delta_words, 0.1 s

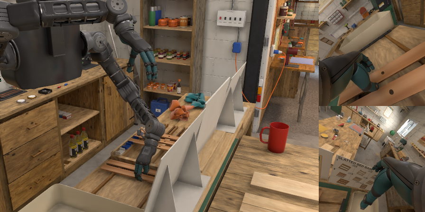R -55 276 1044, 0 100 0, 76 0 -65, 96, tips 15 -12 123, 21 106 124, 4 106 125, -13 107 122. L -65 818 1262, -2 100 -3, 37 4 93, 44, tips 15 -17 124, 23 -75 125, 6 -76 125, -10 -41 66. Base. Camera 866, 1 35 93, 100 -2 0

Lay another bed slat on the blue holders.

R right 0 L left 2 down 2 near 5 tipaway 0 close 1i500500500m500500500r500500500 B500500500
